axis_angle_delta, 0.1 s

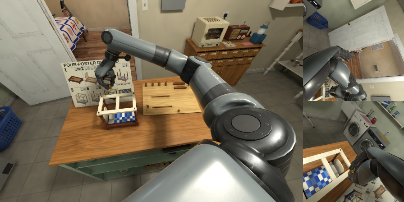R 615 -102 253, 0 -2 -100, -5 100 -2, 4, tips 17 35 123, 25 60 125, 6 50 123, -14 43 56. L 431 153 630, 68 -73 13, -71 -59 39, 96, tips 17 13 122, 29 -106 123, 6 -107 125, -18 -107 121. Base. Head -33 50. Camera 115 -42 660, 54 -35 -76, -54 -84 0

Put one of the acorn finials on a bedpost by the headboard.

right position: 2.4 4.6 -1.6; rotation: 0.42 -0.89 -0.17 0.5; gripper: 0.0; thumb: 0.3 1.3 -0.5; index: -0.1 -1.2 -0.4; middle: 0.0 -0.1 -0.1; ring: 0.0 -0.1 0.1
left position: 0.0 0.0 0.0; rotation: -0.06 -0.42 -0.91 0.1
base: 0.0 0.0 0.0
head: 0.2 0.0
